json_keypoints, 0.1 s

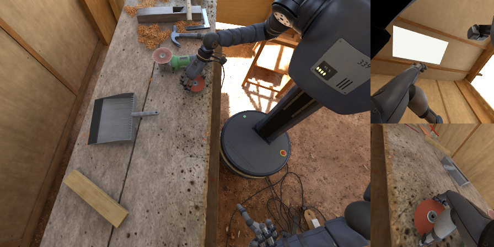R 286 -409 23, 0 7 -100, 100 -1 0, 96, tips 15 -13 122, 21 102 125, 3 95 125, -13 94 121, -28 106 101. L 551 109 254, -17 -96 21, -4 -21 -98, 96, tips 15 36 106, 21 -129 107, 4 -130 108, -13 -131 104, -30 -124 84. Camera 659 -17 793, -23 -31 -92, -77 63 -1
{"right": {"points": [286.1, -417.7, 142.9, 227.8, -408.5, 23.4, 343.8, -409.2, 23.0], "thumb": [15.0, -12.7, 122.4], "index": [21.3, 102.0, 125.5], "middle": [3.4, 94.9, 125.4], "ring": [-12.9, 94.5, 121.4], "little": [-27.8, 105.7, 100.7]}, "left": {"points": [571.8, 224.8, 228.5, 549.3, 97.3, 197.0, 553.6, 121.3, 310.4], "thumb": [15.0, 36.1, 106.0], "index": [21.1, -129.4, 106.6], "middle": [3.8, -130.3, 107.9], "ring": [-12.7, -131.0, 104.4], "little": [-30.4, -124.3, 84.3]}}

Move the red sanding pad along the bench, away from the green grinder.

{"right": {"points": [287.1, -415.4, 159.1, 236.3, -406.4, 39.5, 337.7, -406.9, 39.4], "thumb": [13.2, 4.0, 125.3], "index": [20.3, 92.3, 128.2], "middle": [4.2, 85.0, 125.1], "ring": [-12.9, 94.2, 121.4], "little": [-27.7, 105.1, 101.5]}, "left": {"points": [571.4, 225.1, 228.8, 548.9, 97.6, 197.2, 553.1, 121.5, 310.7], "thumb": [14.3, 36.6, 106.4], "index": [21.1, -129.5, 106.6], "middle": [3.9, -130.4, 107.7], "ring": [-12.6, -130.8, 104.6], "little": [-30.4, -125.2, 83.0]}}
